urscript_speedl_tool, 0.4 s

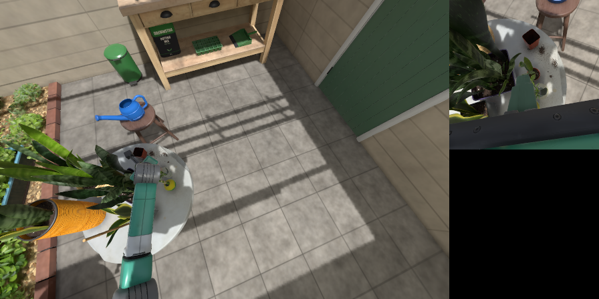R -384 683 180, -53 78 33, 52 -1 85, 0. Camera 1527, 0 93 36, 100 0 0

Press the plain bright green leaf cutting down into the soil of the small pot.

speedl(in_tool([0.008, -0.002, 0.006, 0.00, 0.00, 0.00]), a=5)
rq_move(255)
